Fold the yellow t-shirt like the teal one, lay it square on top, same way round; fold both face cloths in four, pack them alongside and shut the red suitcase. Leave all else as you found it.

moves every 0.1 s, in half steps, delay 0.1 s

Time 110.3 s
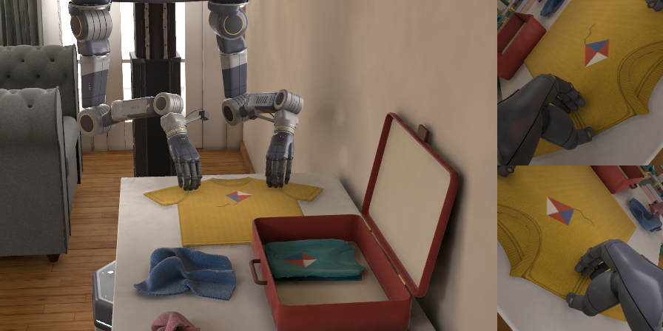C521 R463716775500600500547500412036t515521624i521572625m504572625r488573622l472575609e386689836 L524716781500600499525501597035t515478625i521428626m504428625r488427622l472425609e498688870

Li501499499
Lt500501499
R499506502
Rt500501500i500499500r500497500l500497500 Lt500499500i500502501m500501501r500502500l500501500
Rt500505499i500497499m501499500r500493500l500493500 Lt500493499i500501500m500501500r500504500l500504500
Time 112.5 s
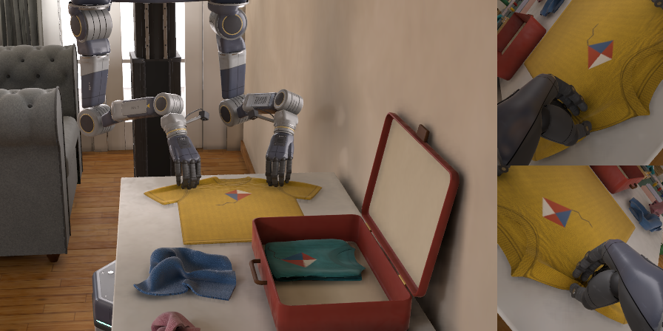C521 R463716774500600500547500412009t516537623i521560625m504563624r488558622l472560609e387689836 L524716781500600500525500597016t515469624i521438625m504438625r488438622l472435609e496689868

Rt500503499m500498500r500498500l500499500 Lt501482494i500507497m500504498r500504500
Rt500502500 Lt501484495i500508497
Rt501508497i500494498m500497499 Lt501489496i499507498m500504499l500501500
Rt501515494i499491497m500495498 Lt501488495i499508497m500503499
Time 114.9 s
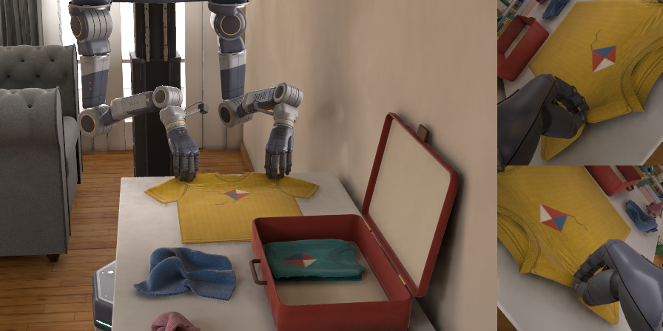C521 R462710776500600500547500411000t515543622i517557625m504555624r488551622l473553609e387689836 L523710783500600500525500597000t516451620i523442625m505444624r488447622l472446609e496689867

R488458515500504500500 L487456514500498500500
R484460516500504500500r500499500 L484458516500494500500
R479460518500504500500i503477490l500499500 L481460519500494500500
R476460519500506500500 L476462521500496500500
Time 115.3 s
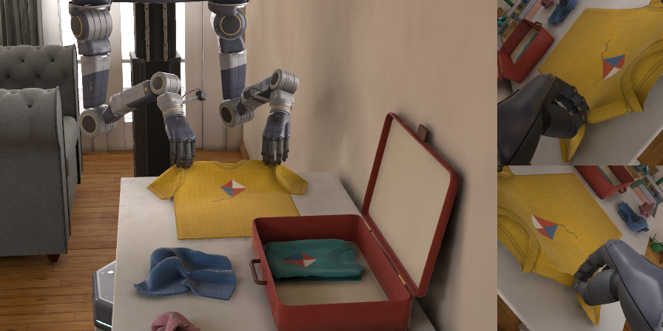C521 R459700780500600500544500410000t515543622i517557626m505555625r488550622l473553609e388689835 L520699786500600500522500598000t516451620i523442625m505444624r488447622l472446609e496689867

R474464521500506500500 L473464522500494500500
R469466523500504500500 L469466523500494500500
R465466526500504500500 L466466524500496500500
R464468525500506500500 L464468525500496500500
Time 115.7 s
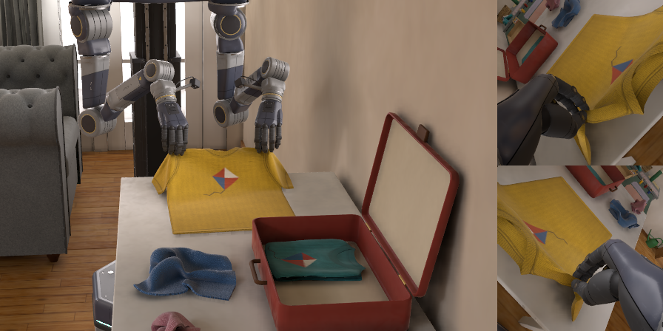C521 R453692784501600500540499409000t516543623i519557626m505555624r488550622l472552609e387689836 L513692791500600500518500598000t516451620i523442625m505444624r488447622l472446609e490689866

R464474524 L464474525500496500500
R467480522501504503500 L467478522502496501500
R473484518 L473484518
R483488513500502500500 L481490512500498500500
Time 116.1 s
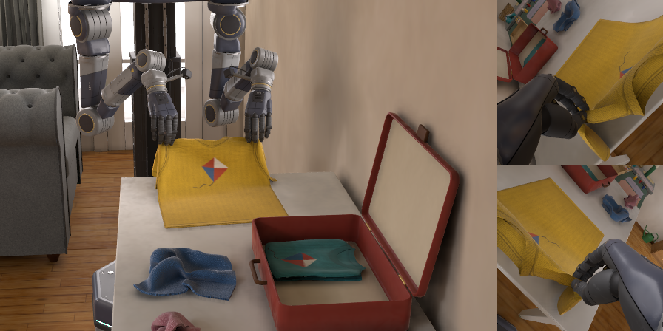C521 R446687789500600500537500407000t516543623i519557626m505555625r488550622l473552609e385689838 L506687796500600500515500599000t516451620i523442625m505444624r488447622l472446609e482689865

L491496507
hold
R497500501
hold
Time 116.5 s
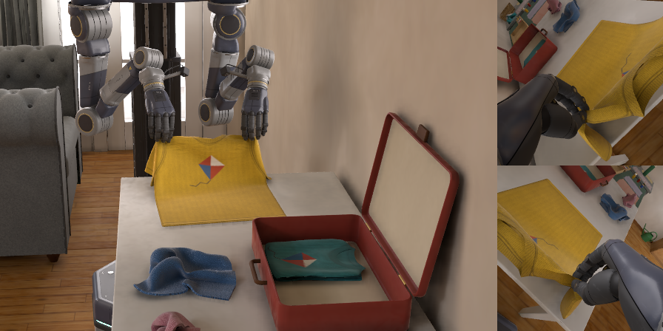C521 R445687789500600500537500407000t516543623i519557626m505555625r488550622l473552609e384689839 L505687797500600500514500599000t516451620i523442625m505444624r488447622l472446609e479689864

hold
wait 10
R499498502 L499496502
R499492502e501492498 L499492502e499492497
R499484502e501484498 L499484502e494482498
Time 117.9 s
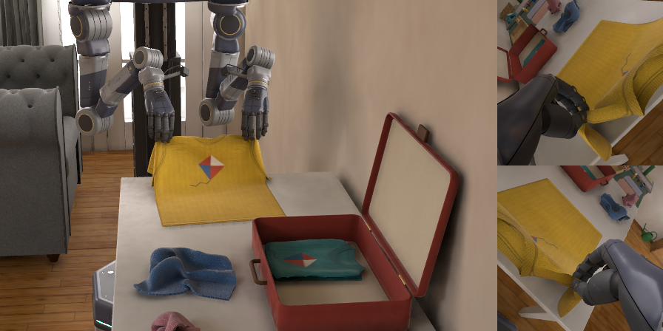C521 R445686790500600500537500407000t516543623i519557626m505555625r488550622l473552609e385689838 L505686797500600500514500599000t516451620i523442625m505444624r488447622l472446609e480688864

R499474502e500474500 L497474501e496474499
R499468502e502466501 L497466501e498466499
R499460502e502462501 L499460502e504462501
R499452502e506460494 L499452502e520462505
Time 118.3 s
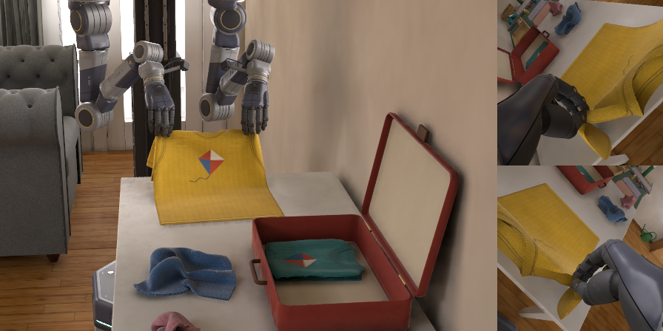C521 R445680790500600500537500407000t516543623i519557626m505555625r488550622l473552609e385682838 L505680797500600500514500599000t516451620i523442625m505444624r488447622l472446609e480682864

R499448502e508460490 L499448502e532462505
R499454502e504460495 L499454502e516460503
R497458501e503460499 L499458502e506460502
R497462501e499460502 L497462501e496460499
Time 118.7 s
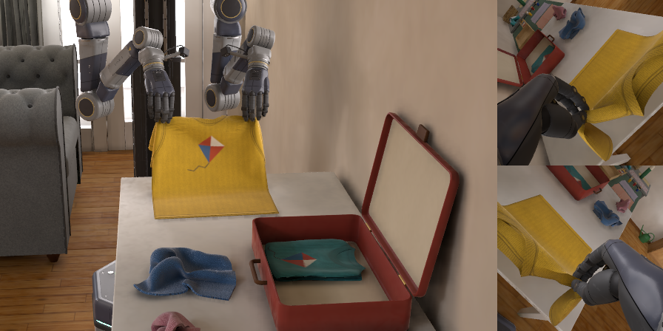C521 R445670790500600500537500407000t516543623i519557626m505555625r488550622l473552609e386673837 L505670797500600500514500599000t516451620i523442625m505444624r488447622l472446609e484673865

R499462502e500460500 L499460502e498460499
R499460502e501460498 L499458502e504460499
R499460502e500460500 L499460502e500460500
R499458502e500460500 L499460502e502460501
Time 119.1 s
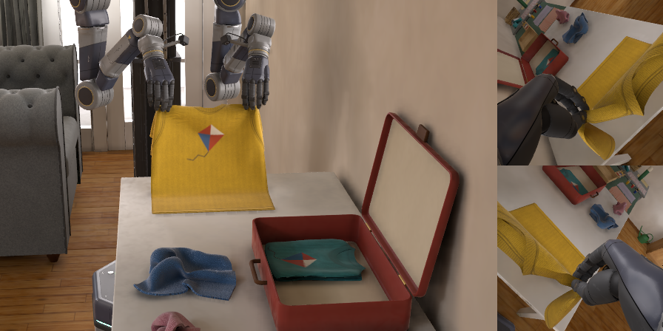C521 R445662789500600500537500407000t516543623i519557626m505555624r488550622l473552609e386667837 L505662797500600500514500599000t516451620i523442625m505444624r488447622l472446609e484666865

R497460501e500460500 L499460502e500460500
R497462501e499460502 L499460502e496460499
R499462504e499460502 L499462502e494460498
R499458504e501460498 L497458501e504460499
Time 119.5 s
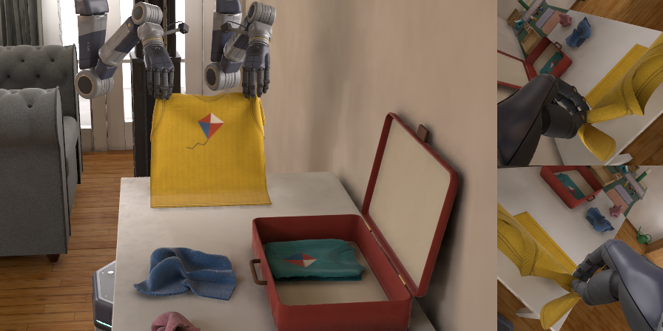C521 R445652789500600500537500407000t516543623i519557626m505555624r488550622l473552609e386656837 L505652797500600500514500599000t516451620i523442625m505444624r488447622l472446609e484655865

R499458502e501460498 L497458501e502460501
R500458500e503460499 L499458502e502460501
R499460502e500460500 L499460502e498460499
R497460503e500460500 L499460502e500460500
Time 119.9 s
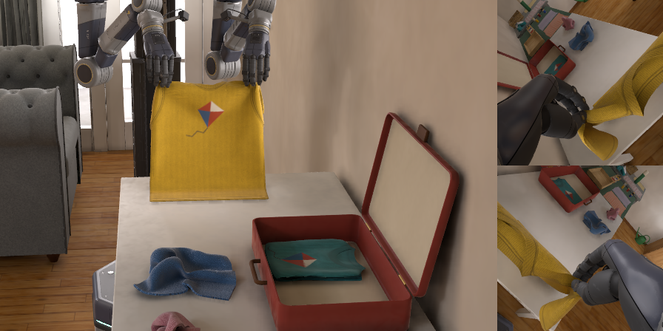C521 R445643789500600500537500407000t516543623i519557626m505555624r488550622l473552609e386647837 L505643797500600500514500599000t516451620i523442625m505444624r488447622l472446609e484646865

R497462501e499460502 L499462502e496460499
R499462502e499460502 L499460502e496460499
R499458502e501460498 L499458504e504460501
R499458502e501460498 L499458504e502460501
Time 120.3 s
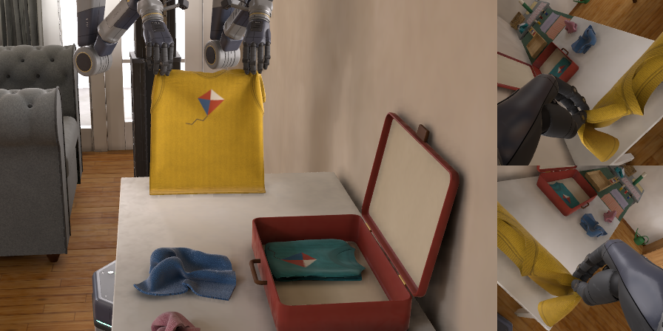C521 R445634789500600500537500407000t516543623i519557626m505555624r488550622l473552609e386638837 L505634797500600500514500599000t516451620i523442625m505444624r488447622l472446609e484638865

R499460502e500460500 L497460501e498460499
R499462504e499460502 L499462502e496460499
R497462503e499460502 L497462501e498460499
R497460501e500460500 L497458501e502460501
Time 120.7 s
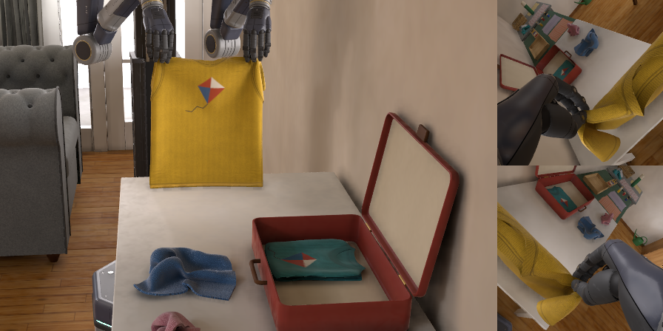C521 R445627790500600500537500407000t516543623i519557626m505555624r488550622l473552609e386631837 L505627797500600500514500599000t516451620i523442625m505444624r488447622l472446609e484631865

R497462501e497460501 L499460502e494458498
R499468502e494460506 L499468502e474458495
R499476502e493466508 L499478502e470464494
R499486502e496480505 L497486503e486480497
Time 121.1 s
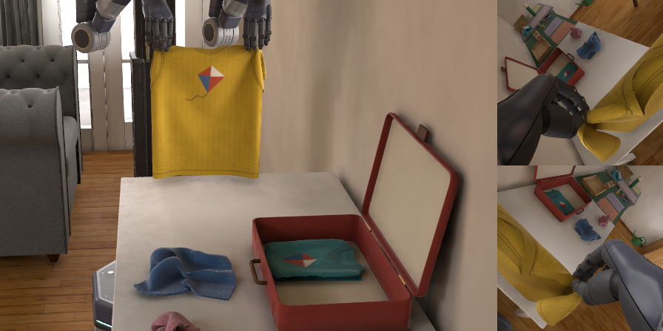C521 R445619789500600500537500407000t516543623i519557626m505555624r488550622l473552609e385622838 L505619796500600500514500599000t516451620i523442625m505444624r488447622l472446609e481622865

R497494503 Le500494500
hold
hold
hold
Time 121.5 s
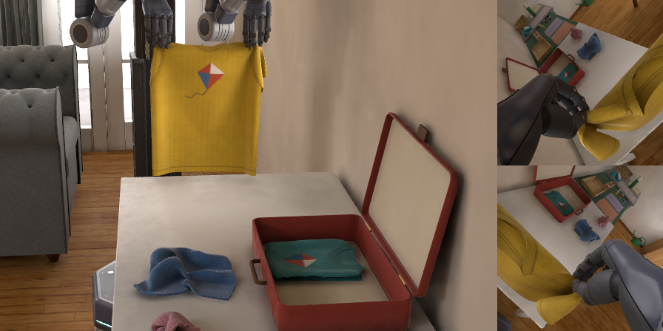C521 R444617790500600500537500407000t516543623i519557626m505555624r488550622l473552609e384620839 L505617797500600500514500599000t516451620i523442625m505444624r488447622l472446609e479619864

R499498502
hold
hold
hold
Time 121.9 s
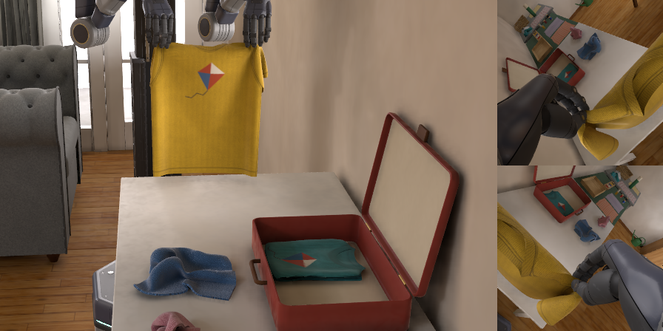C521 R445617789500600500537500407000t516543623i519557626m505555624r488550622l473552609e384620839 L505617797500600500514500599000t516451620i523442625m505444624r488447622l472446609e479619864

hold
hold
hold
hold
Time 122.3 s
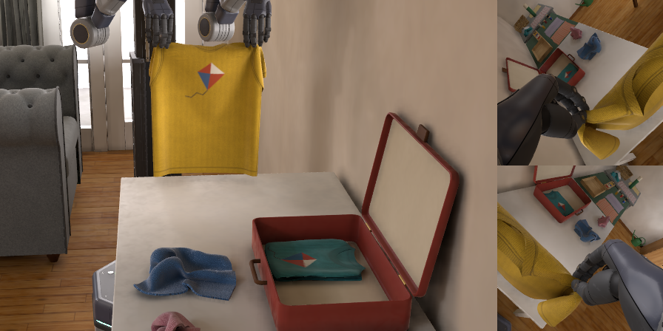C521 R445617789500600500537500407000t516543623i519557626m505555624r488550622l473552609e384620839 L505617797500600500514500599000t516451620i523442625m505444624r488447622l472446609e479619864

hold
hold
hold
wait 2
R499510502 L500508500
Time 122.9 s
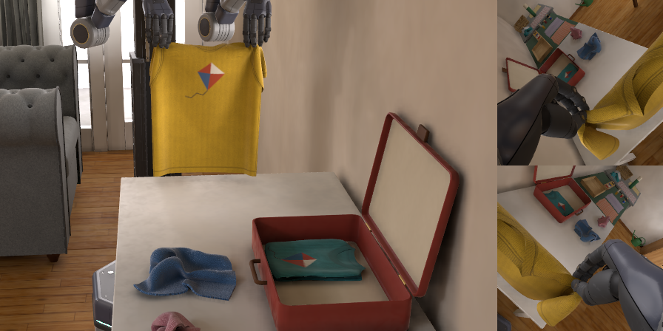C521 R445617789500600500537500407000t516543623i519557626m505555624r488550622l473552609e384620839 L505617797500600500514500599000t516451620i523442625m505444624r488447622l472446609e479619864

R498522499 L501520498
R498532493 L499532496
R501536485 L498538487e448488490
R502538471 L502540471e480494495
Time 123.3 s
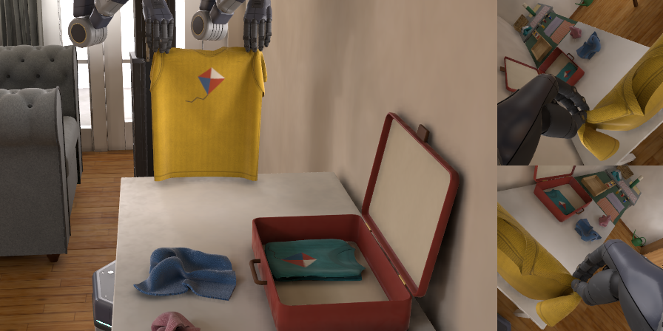C521 R445623788500600500537500407000t516543623i519557626m505555624r488550622l473552609e381620843 L505623795500600500514500599000t516451620i523442625m505444624r488447622l472446609e469618863

R504536457 L504536457
R508534446 L508532446
R508532439 L510532440
R507534443 L510534442
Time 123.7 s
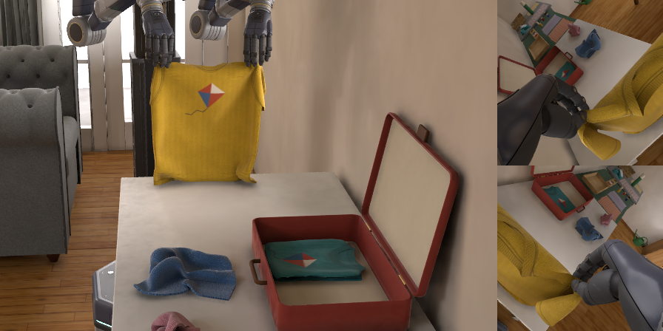C521 R446630779500600500537500407000t516543623i519557626m505555624r488550622l473552609e382620842 L506630786500600500515500599000t516451620i523442625m505444624r488447622l472446609e475619864

R506536447 L506536447
R504538451 L504536451
R504538453 L503538450
R504540453 L504540451
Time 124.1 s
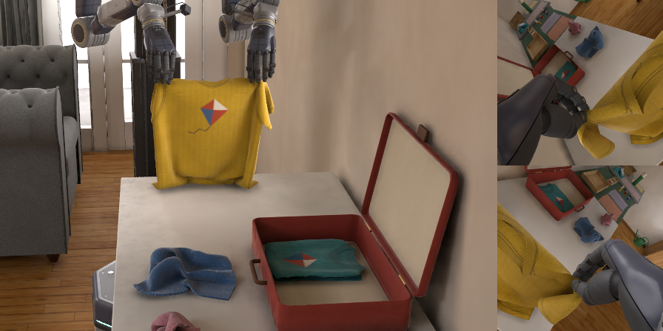C521 R448640765500600500537500407000t516543623i519557626m505555624r488550622l473552609e386620838 L508639773500600501515499599000t516451620i523442625m505444624r488447622l472446609e500619866

R504540453 L504540451
R504542453 L504540451e557486477
R504542453 L504542453
R505544455 L505542455
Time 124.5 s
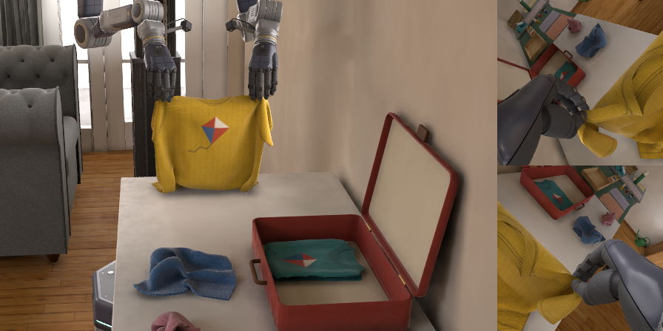C521 R449649754500600500537500407000t516543623i519557626m505555624r488550622l473552609e388620834 L510649761500600501515499599000t516451620i523442625m505444624r488447622l472446609e513616861

R502544456 L505542455
R502544456 L504544457
R502546458 L502546456
R502542463 L503542461
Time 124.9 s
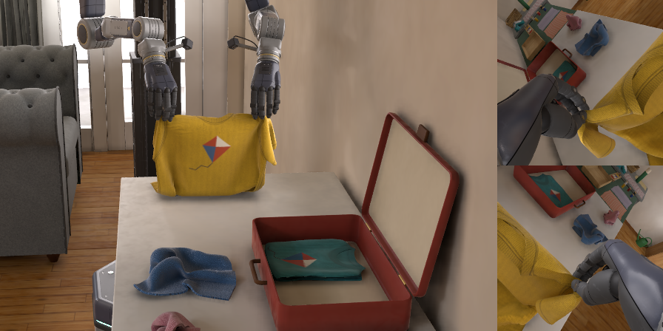C521 R450659744500600500537500407000t516543623i519557626m505555624r488550622l473552609e391619828 L511659751500600500515500599000t516451620i523442625m505444624r488447622l472446609e519613853

R502536469 L502536469
R502528477 L501526479
R501518485 L501516485
R498508495 L500508494
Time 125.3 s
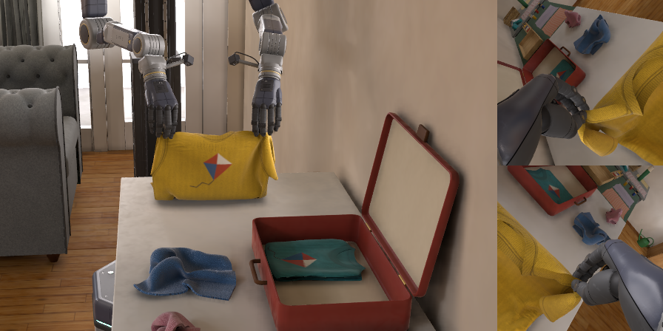C521 R451667738500600500537500407000t516543623i519557626m505555624r488550622l473552609e393618825 L511667745500600500515500599000t516451620i523442625m505444624r488447622l472446609e521611848

hold
hold
R499498502
hold
